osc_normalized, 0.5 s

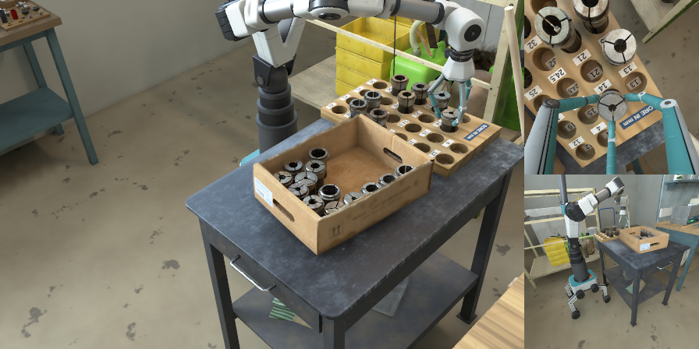R 663 96 852, -3 5 -100, 91 41 0, 49, tips 0 -31 199, 29 17 199, -24 14 199. Base. Camera 1325 -1201 1771, -60 50 -62, 68 73 -8

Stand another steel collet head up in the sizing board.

[0.001, -0.001, 0.078, 0.000, 0.000, 0.000, 0.40, 0.000, -0.136, 0.030, 0.166, 0.109, 0.050, -0.152, 0.094, 0.052, 0.000, 0.000, 0.000]
